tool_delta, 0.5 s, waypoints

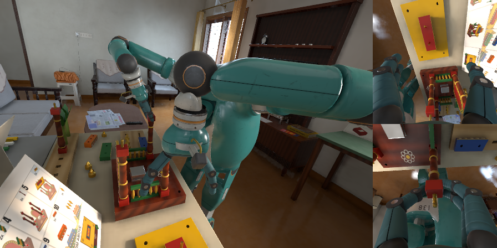R -125 280 711, 37 91 16, -40 0 92, 26, tips 0 -23 145, 12 21 146, -12 21 146. L 17 266 287, -1 100 -1, -97 -1 -23, 126, tips 0 74 145, 12 -73 147, -12 -73 147. Base. Camera 539, 5 38 92, 99 -12 0

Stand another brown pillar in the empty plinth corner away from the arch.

R502500504500500500501t500498500i500502500m500502500 L500500500t500499500i500500500m500501500 B500501500
